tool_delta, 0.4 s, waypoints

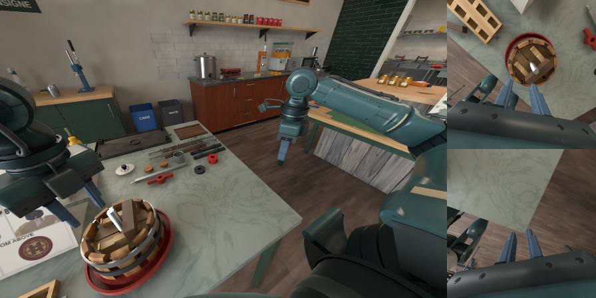R 185 277 379, 0 100 -1, 42 0 91, 21. L -268 264 172, 0 100 0, 45 0 90, 35. Base. Camera 528, 0 57 83, 100 0 0

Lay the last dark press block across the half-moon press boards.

R500500500 L515439504501499407509 B500500500
